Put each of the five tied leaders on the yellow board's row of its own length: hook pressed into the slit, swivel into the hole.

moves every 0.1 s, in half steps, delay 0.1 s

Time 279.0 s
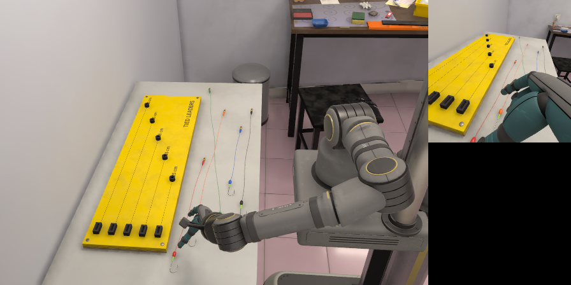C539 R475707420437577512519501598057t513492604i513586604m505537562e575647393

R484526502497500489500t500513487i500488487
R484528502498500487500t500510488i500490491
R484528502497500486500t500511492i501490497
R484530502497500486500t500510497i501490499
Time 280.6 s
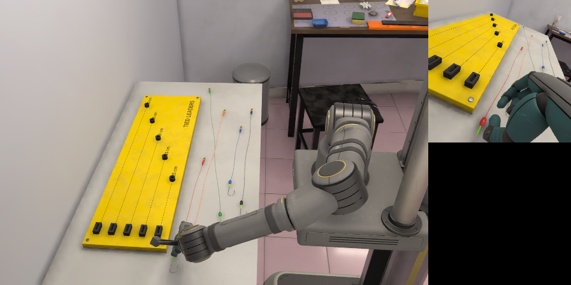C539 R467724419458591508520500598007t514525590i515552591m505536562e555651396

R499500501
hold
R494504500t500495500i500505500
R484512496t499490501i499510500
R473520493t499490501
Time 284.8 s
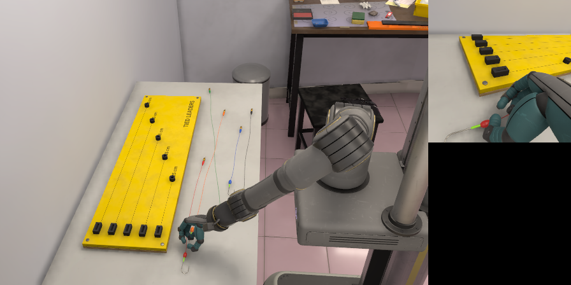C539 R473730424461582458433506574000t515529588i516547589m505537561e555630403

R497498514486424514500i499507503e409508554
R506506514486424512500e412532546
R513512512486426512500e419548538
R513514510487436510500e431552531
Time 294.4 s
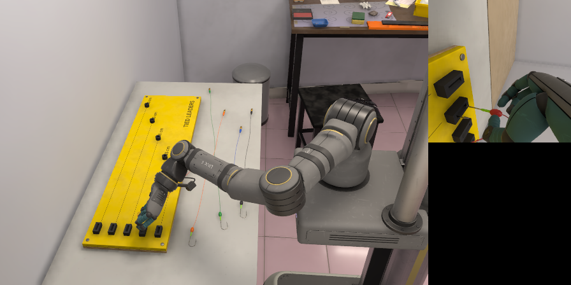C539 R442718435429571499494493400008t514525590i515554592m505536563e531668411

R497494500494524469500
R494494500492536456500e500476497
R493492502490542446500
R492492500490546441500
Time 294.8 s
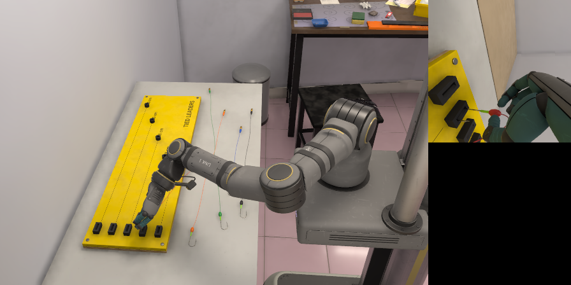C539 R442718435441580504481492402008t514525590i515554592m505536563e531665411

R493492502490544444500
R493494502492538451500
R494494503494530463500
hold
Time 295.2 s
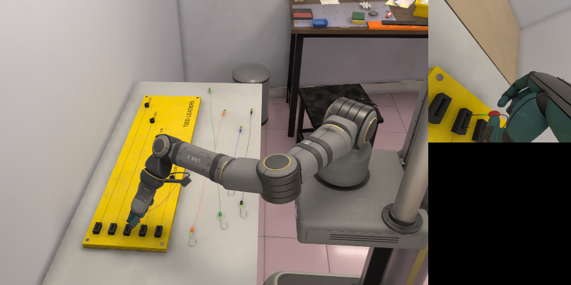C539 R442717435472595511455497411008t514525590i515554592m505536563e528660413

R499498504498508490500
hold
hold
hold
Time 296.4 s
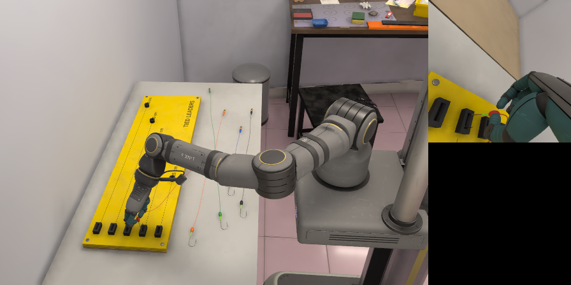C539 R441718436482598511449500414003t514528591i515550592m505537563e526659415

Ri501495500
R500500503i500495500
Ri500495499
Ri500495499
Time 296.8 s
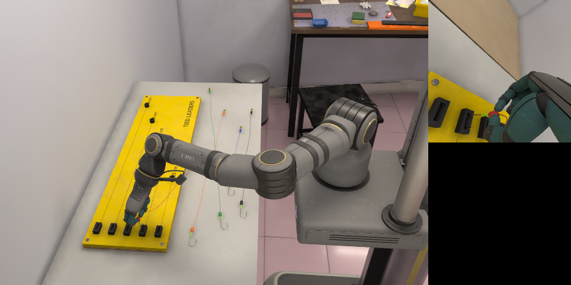C539 R441717436482598511449500414002t514526591i516544592m505537563e526659415

Rt501507498i501495497m500500499
Rt501514494i502491493m500500497
Rt502518490i503486488
Rm500500497
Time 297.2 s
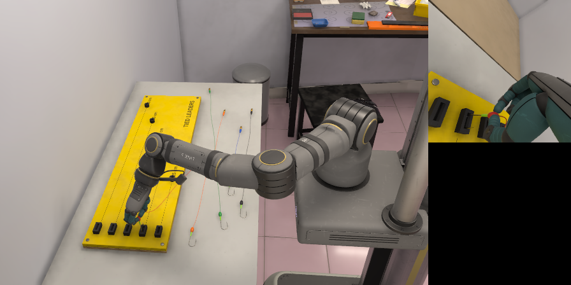C539 R441717436482598511449500414001t514526591i516543592m506537562e526659415

R503500500t503519490i504484487m500500497
R504500499
R506500497m500500497
R506502497
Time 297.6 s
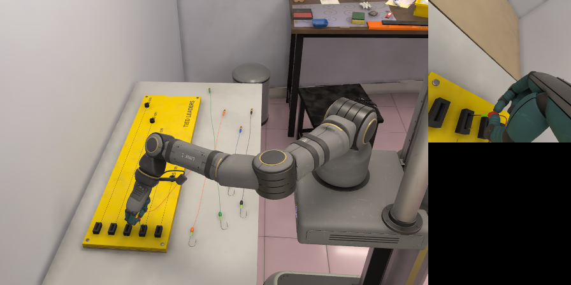C539 R441717436482598511449500414000t514527591i516543592m506537558e526659415

R504506499
R503510500m500500498
R501514501
R500518503
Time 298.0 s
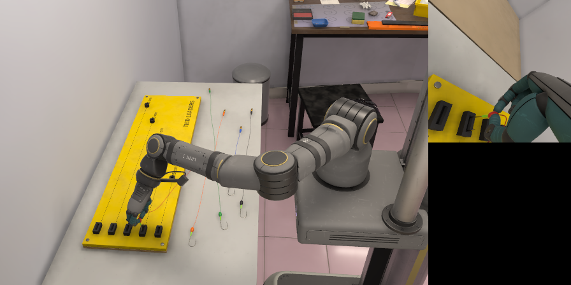C539 R442718435481598511449499414000t514527591i516543592m506537556e527659414

R500520503t503518490m500501498
R499522504
hold
R500520506
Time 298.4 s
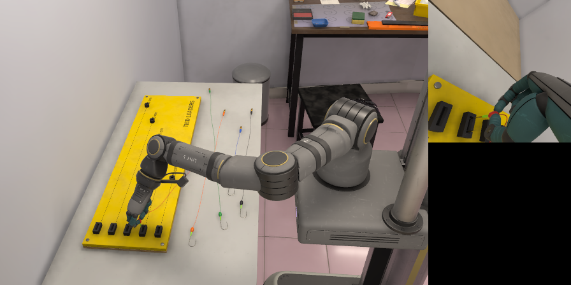C539 R442718435481598511449499414001t514527590i516544592m506538553e527659414

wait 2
R500510503t501510496i502491495
R500502500t500500501i500499500
R500500500t500499500i500501500
R500498500t500498500i500502500
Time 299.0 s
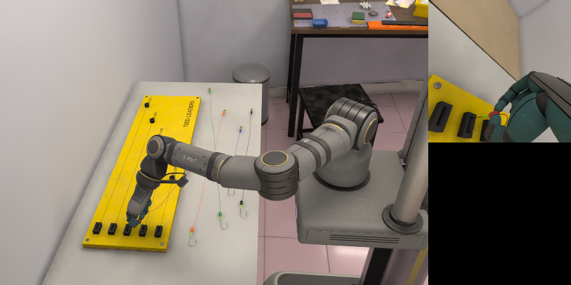C539 R442718435481598511448500414001t514527590i516544592m506538553e527659414

R499488501t500497500i500503500
R501476504501502501500t500496500i499503500e503498494
R510458513506506508500t500496500i499508500m500499503
R522444524516512518500t500499500m500500505
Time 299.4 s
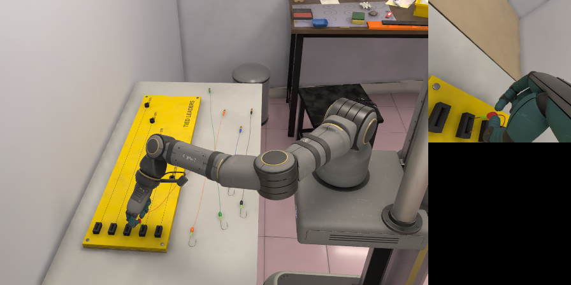C539 R442717435482598511448500414006t514524590i516547592m506538553e527658414

R537436533528522532500t501502500m500500505
R552438539538530545500m500500505e606510416
R562444543541534550500m500500504
R567450548541532550500m500499504e623544435
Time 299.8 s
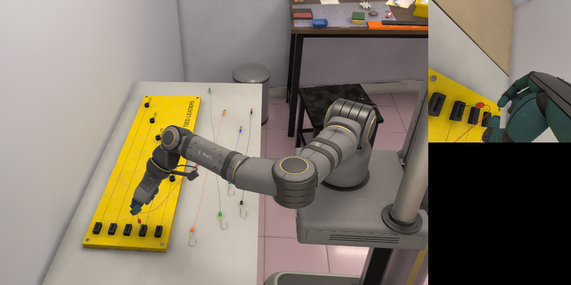C539 R446707440469591526439502421009t514524590i515554592m506537558e538657404

R568462574530524535500e584542462
R567474601517512519500e525526491
R560486628503502503500e459508519
R557496643494494494500e412492543
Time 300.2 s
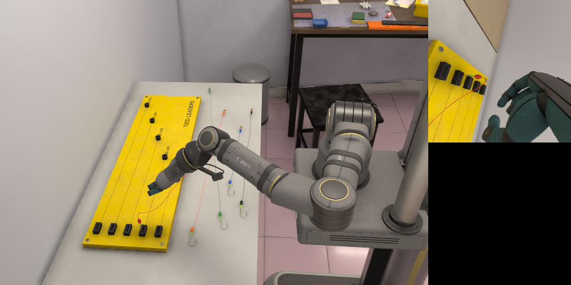C539 R457700451455576547428500431008t515525590i515554592m506536562e553663396

R557506649490490487500e384486566
R565516649487488485500e373490592
R574532643484486482500e375496610
R582546637484486482500e386508624
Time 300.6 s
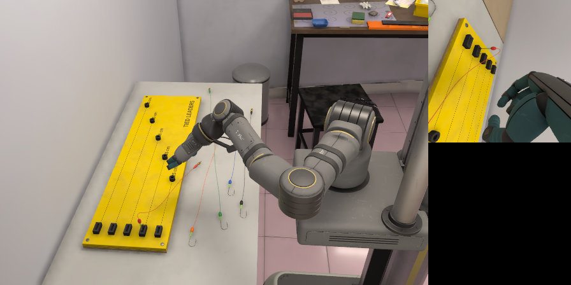C539 R467700475457580542431501427008t515525590i515554592m506536562e536662406

R580558633483488481500e398498638
R572562627484488482500e411474650
R554572605486490486500e435464640
R535578579490492490500
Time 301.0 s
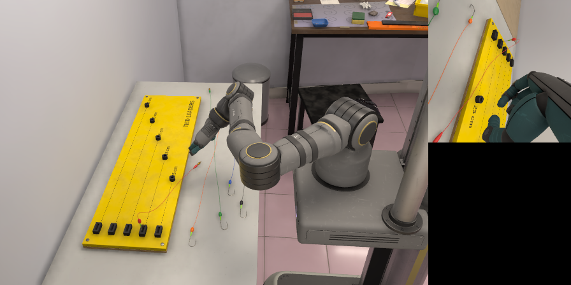C539 R481709498463588531437501422008t515525590i515554592m506536562e517661428

R516574546e479478577
R506562523e490484543
R499538507
hold
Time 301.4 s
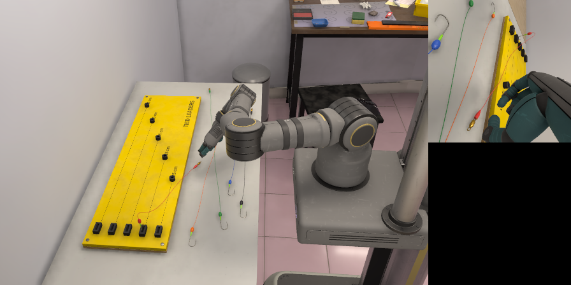C539 R485722508465590525440499420008t515525590i515554592m506536562e512657444

hold
hold
hold
R487506504t500502500i500497499
R475512509499498499500t500504500i501494499
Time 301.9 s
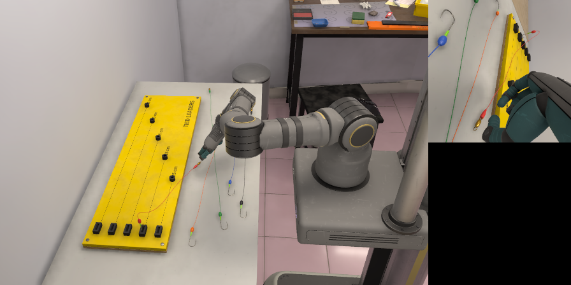C539 R485724508466590525440500420008t515525590i515554592m506536562e512657445

R462518513499496499500i501495500
R455522515t500503500i501495500
R454524516500496500500i500495500
R455526515t500502500i500495500
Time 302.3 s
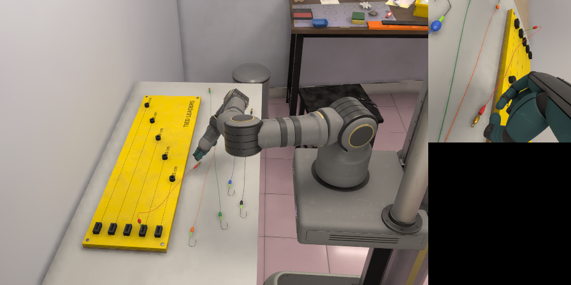C539 R480727510466591524442500419002t515528590i516548592m506536562e511658448

R471530510t500503500i500495500
R483534506t500504500
R493532502t500504500e500522506
R497526500t500504500
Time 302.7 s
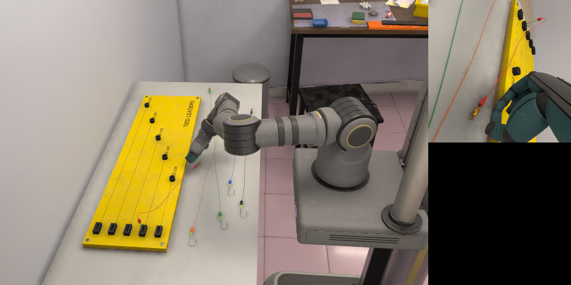C539 R474732512466591524443500418000t515531590i516543592m506536562e511661451

R500520500t500504500
R500514500t500501499i500498499
R503508500t501502499i501497498m500500498
R504504499
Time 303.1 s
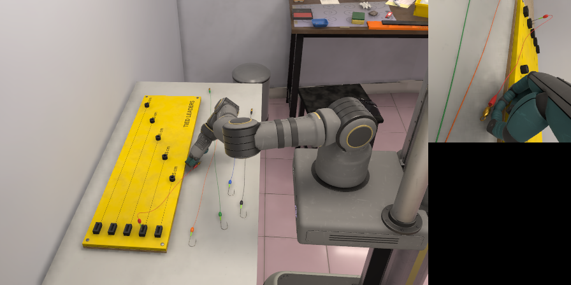C539 R474736512466591524443500418000t515534591i516543592m506536562e511663452

R510500498t500502499m500500497
R514500497
R518500498m500500498
R521500498m500500498
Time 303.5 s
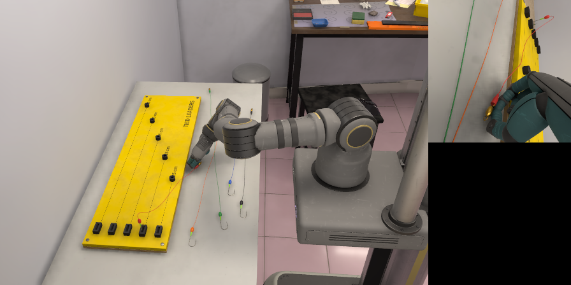C539 R475737511466591524442500418000t515533591i517542592m506536559e511663451

R520500500
R514498500
R506486500t501504497i501495497
R500474500t501506496i501494496
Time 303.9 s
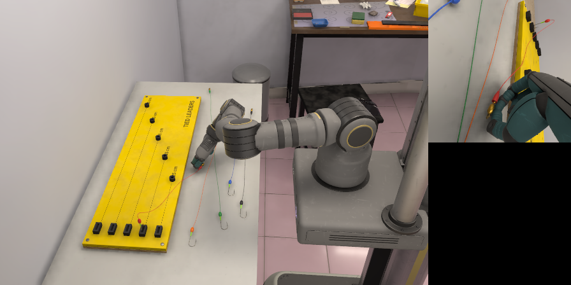C539 R478737511466591524442500418000t515533591i517542592m506536558e511663451

R500472500496512499500t501503498i500498498m500500501
R506478500493526499500t500496500i497506500m500500503
R513484498487546496500t500491501i497511500m499500505e504476473
R514482497483560498500i498510500
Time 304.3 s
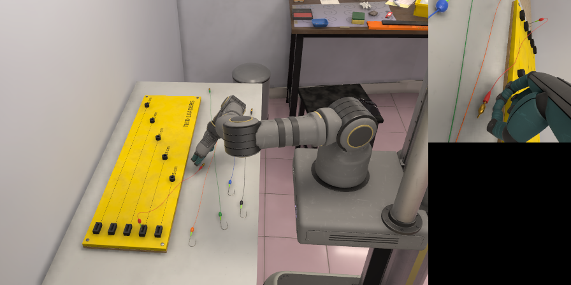C539 R479733511467591524438499422000t515533590i517543591m506536559e511660450

R517482497479570496500
R518480495479574496500
R520480497479574496500e513450460
R520480497480574495500e518452456
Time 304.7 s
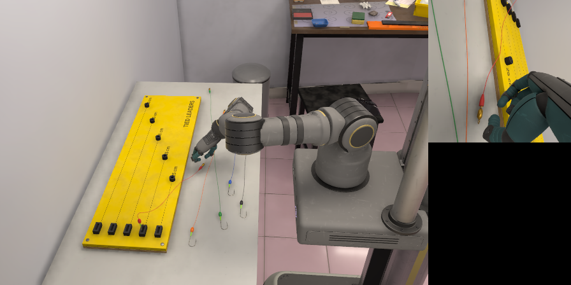C539 R482730510479595524413493451007t515525591i515553591m505536563e512653444

R521480498480574495500e520452459
R518482498479574496500e522452463
R516486498479574496500
R511494500479576496500
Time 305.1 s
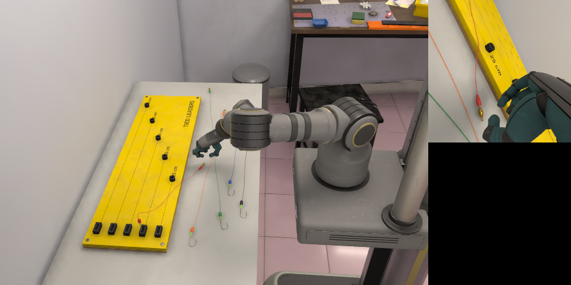C539 R485727510491598519401492493007t515525591i515553591m505536563e515645437

R506504503480576495500
R503510503480572495500e517466491
R500512503484562496500
R499508501489548497500
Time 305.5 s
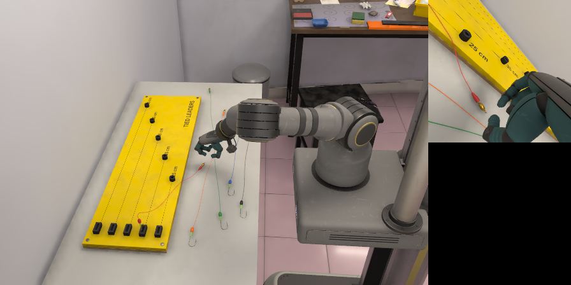C539 R487727509500600508407497537007t515525591i515553591m505536563e519637434

R499504501493530499500
R499502501
hold
hold
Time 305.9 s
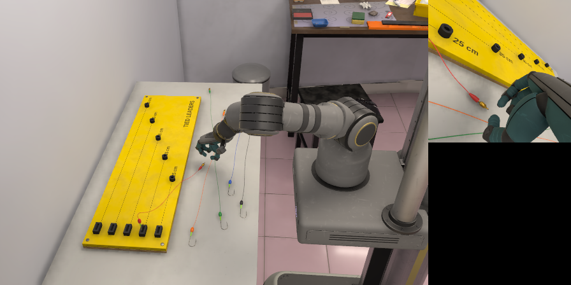C539 R487728509502600503418500557007t515525591i515553591m505536563e520634434

hold
R490508499500496500500
R479518496500490500500
R469530492500484500500
R464536491500482500500
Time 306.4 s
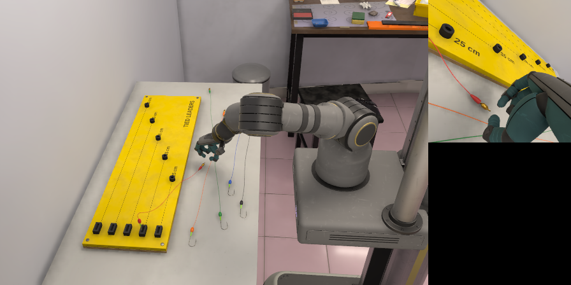C539 R486729509502600503417500556007t515525591i515553591m505536563e519635435

R470536494500486500500
R479534496500490500500e487536502
R490526499
R496518499
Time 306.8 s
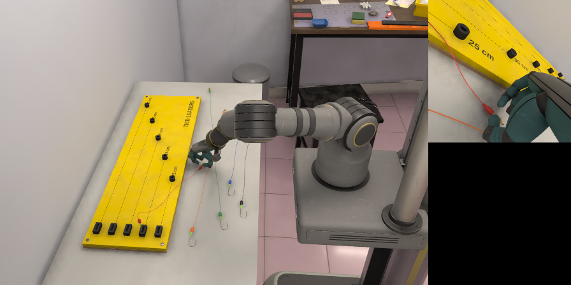C539 R481735508502600503412500548007t515525591i515553591m505536563e517640436

R499510501
hold
Ri499501501
hold
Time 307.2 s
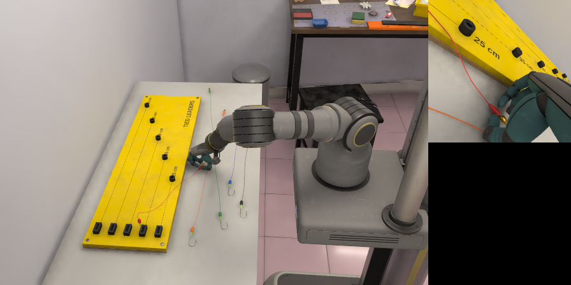C539 R480738508502600503412500547007t515525590i515553591m505536563e516643436

hold
Rt500503500i500498501
Rt500505500i500496501
hold
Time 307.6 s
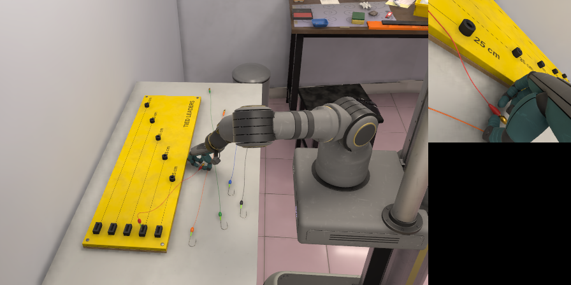C539 R480738508502600503412500547007t515525590i515553591m505536563e516643436

Ri500496501
Rt500497500i500496501
Ri500496501
Ri500496500
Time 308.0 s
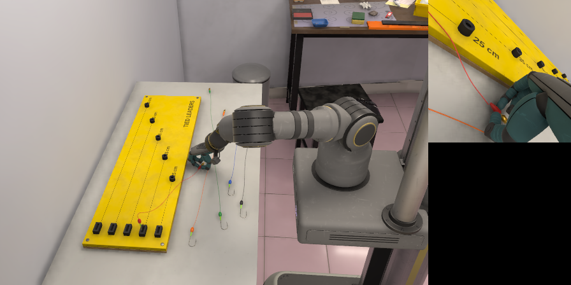C539 R480738508502600503412500547001t515529590i515548591m505536562e516643436

Ri501496500
Ri501496500
Rt500503499i500499499m500500499
Rt500505499i500498499m500500497
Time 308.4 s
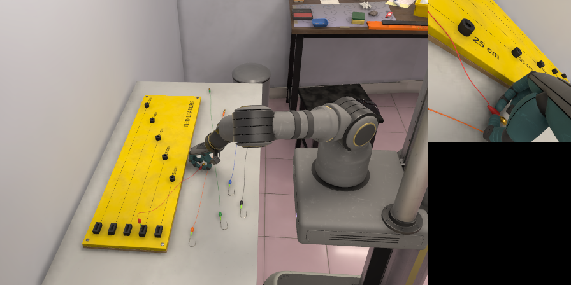C539 R480738508502600503412500547002t515526590i516544591m505536562e516643436

R501500499
R500494500m500500497
R500486500t501504499i501497499m500500497
R501478501
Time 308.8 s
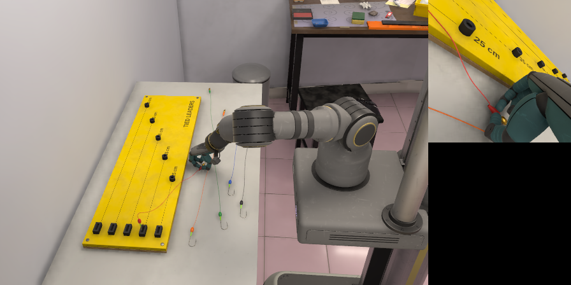C539 R480738508502600503412500547000t514529590i516544591m505536559e516643436

R501468501m500500497
R500460503i500496498
R497454503497504503500t500504498m501500498e513464501
R497450506492508506500t500505498m500501498e514458508
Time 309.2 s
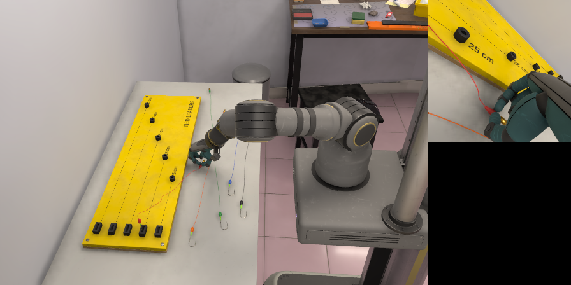C539 R480733508502600503412500547000t515529591i517544591m505536556e518638436

R496432507483514512500e520442517
R495412511478520517500m500501499e530422526
R489396514472526520500e539414535
R478394517469528523500e542418537
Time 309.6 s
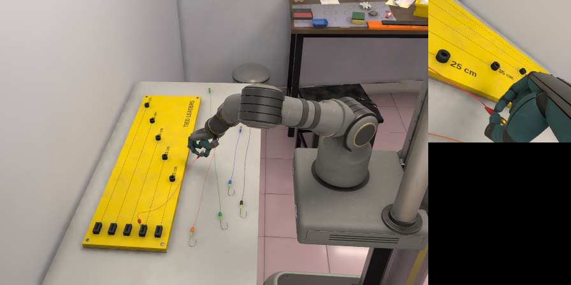C539 R479722508496600496415499553000t514529591i516544591m505537554e521629438

R459408522467530526500e532438542
R444424524467532526500e518462542
R444448524471526522500
R452466518479520516500
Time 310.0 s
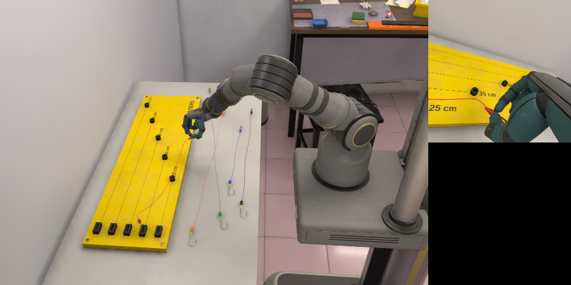C539 R473706511479596479426499568000t514529591i516544591m505538554e527618445

R471482510487512510500
hold
hold
hold
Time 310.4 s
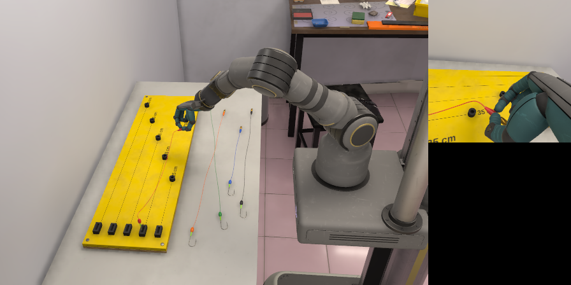C539 R467701513470591473433500574000t514529591i516544591m505538554e527617448

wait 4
R500500500
hold
hold
hold
R490508502490500510500
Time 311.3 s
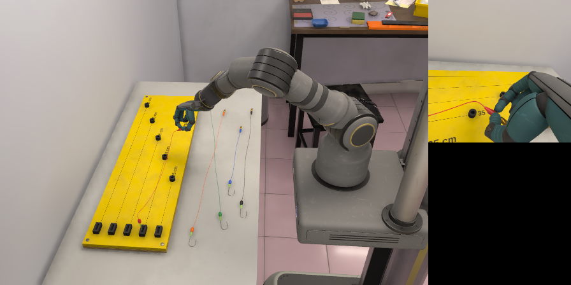C539 R466701513470591473433500574000t514529591i516544591m505538554e527617448

R479516502479500522500
R463530504465500539500
R451538505453500552500
R442544505447500560500e452580590
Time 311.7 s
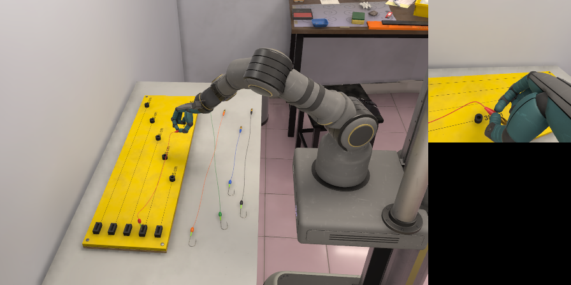C539 R463704512461585464433501574000t514529591i516544591m505538554e524619453

R441548507445500563500e457596594
R446556504446502562500
R455562504450502558500
R470564505461502543500
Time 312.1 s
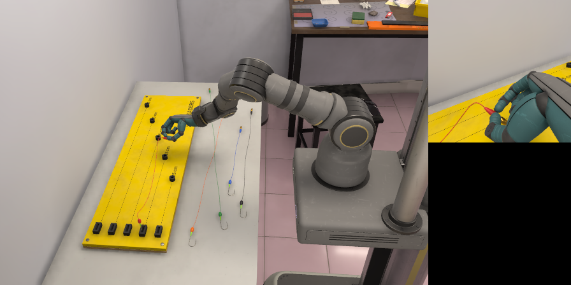C539 R452711512437552442432501574000t514529591i516544591m505538554e516634468

R485562505475502529500
R494550503488502516500
R497536500
R499524499497500503500
